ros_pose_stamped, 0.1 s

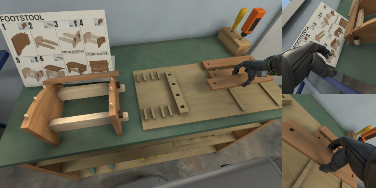R 432 -522 826, -1 0 -100, 100 -5 -1, 51, tips 13 6 105, 20 70 106, 6 70 105, -8 34 50, -18 33 45. L 559 416 950, 0 0 -100, -71 71 0, 42, tips 12 -12 104, 20 -67 105, 6 -67 105, -8 -34 55, -18 -33 50. Base. Head -13 53. Camera 136 -28 1268, 57 -13 -81, -22 -97 -1
right_pose: {position: {x: 0.4318, y: -0.5223, z: 0.8261}, orientation: {x: -0.726, y: -0.688, z: 0.004, w: 0.002}}
right_gripper: {position: 0.0512}
right_thumb: {thumb_x: 0.0129, thumb_y: 0.0063, thumb_z: 0.1048}
right_index: {index_x: 0.0200, index_y: 0.0699, index_z: 0.1055}
right_middle: {middle_x: 0.0057, middle_y: 0.0704, middle_z: 0.1053}
right_ring: {ring_x: -0.0082, ring_y: 0.0339, ring_z: 0.0499}
right_little: {little_x: -0.0176, little_y: 0.0328, little_z: 0.0452}
left_pose: {position: {x: 0.5590, y: 0.4162, z: 0.9505}, orientation: {x: 0.382, y: -0.924, z: -0.001, w: 0.001}}
left_gripper: {position: 0.0425}
left_thumb: {thumb_x: 0.0124, thumb_y: -0.0117, thumb_z: 0.1042}
left_index: {index_x: 0.0205, index_y: -0.0667, index_z: 0.1051}
left_middle: {middle_x: 0.0057, middle_y: -0.0668, middle_z: 0.1049}
left_ring: {ring_x: -0.0080, ring_y: -0.0341, ring_z: 0.0553}
left_little: {little_x: -0.0181, little_y: -0.0331, little_z: 0.0497}
base: {forward: 0.0000, left: 0.0000, turn_left: 0.000}
head: {pan: -0.224, tilt: 0.930}

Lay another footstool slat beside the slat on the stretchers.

right_pose: {position: {x: 0.4408, y: -0.4606, z: 0.8536}, orientation: {x: -0.726, y: -0.688, z: 0.014, w: 0.009}}
right_gripper: {position: 0.0364}
right_thumb: {thumb_x: 0.0137, thumb_y: 0.0222, thumb_z: 0.1038}
right_index: {index_x: 0.0197, index_y: 0.0613, index_z: 0.1053}
right_middle: {middle_x: 0.0054, middle_y: 0.0628, middle_z: 0.1042}
right_ring: {ring_x: -0.0082, ring_y: 0.0340, ring_z: 0.0488}
right_little: {little_x: -0.0176, little_y: 0.0338, little_z: 0.0435}
left_pose: {position: {x: 0.5591, y: 0.4162, z: 0.9504}, orientation: {x: 0.382, y: -0.924, z: -0.001, w: 0.001}}
left_gripper: {position: 0.0426}
left_thumb: {thumb_x: 0.0125, thumb_y: -0.0115, thumb_z: 0.1045}
left_middle: {middle_x: 0.0057, middle_y: -0.0669, middle_z: 0.1049}
left_ring: {ring_x: -0.0080, ring_y: -0.0343, ring_z: 0.0554}
left_little: {little_x: -0.0174, little_y: -0.0334, little_z: 0.0491}
base: {forward: 0.0001, left: 0.0000, turn_left: 0.000}
head: {pan: -0.222, tilt: 0.929}
